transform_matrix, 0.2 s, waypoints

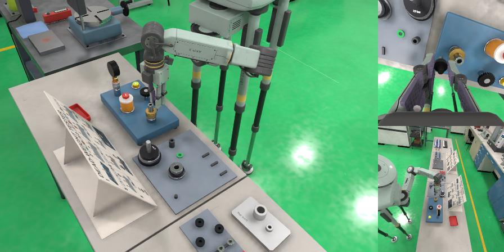R 591 78 173, -1 0 -100, 7 -100 0, 22. Base. Camera 1191 740 908, -55 -46 -70, -66 75 2
matrix: 0.997 0.074 -0.005 0.591 0.074 -0.997 -0.003 0.078 -0.006 0.003 -1.000 0.173; gripper: 0.022
base: 0.000 0.000 0.000

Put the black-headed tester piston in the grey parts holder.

matrix: 0.997 0.074 -0.004 0.597 0.074 -0.997 0.000 0.119 -0.004 0.000 -1.000 0.148; gripper: 0.014
